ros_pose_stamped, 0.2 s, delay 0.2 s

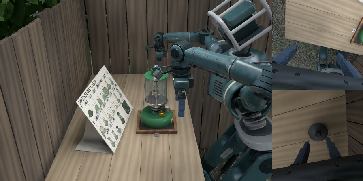R 362 -648 101, 0 0 -100, -3 -100 0, 44. L 314 273 332, 0 0 -100, 0 -100 0, 110. Base. Camera 413 1234 881, 5 -89 -45, -100 -4 -4
right_pose: {position: {x: 0.3616, y: -0.6479, z: 0.1013}, orientation: {x: 1.000, y: -0.013, z: -0.002, w: 0.000}}
right_gripper: {position: 0.0443}
left_pose: {position: {x: 0.3143, y: 0.2727, z: 0.3317}, orientation: {x: 1.000, y: 0.000, z: 0.000, w: 0.000}}
left_gripper: {position: 0.1100}
base: {forward: 0.0000, left: 0.0000, turn_left: 0.000}

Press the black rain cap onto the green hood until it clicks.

right_pose: {position: {x: 0.3626, y: -0.6517, z: 0.0689}, orientation: {x: 1.000, y: -0.013, z: 0.000, w: 0.002}}
left_pose: {position: {x: 0.3143, y: 0.2729, z: 0.3317}, orientation: {x: 1.000, y: 0.000, z: 0.000, w: 0.000}}
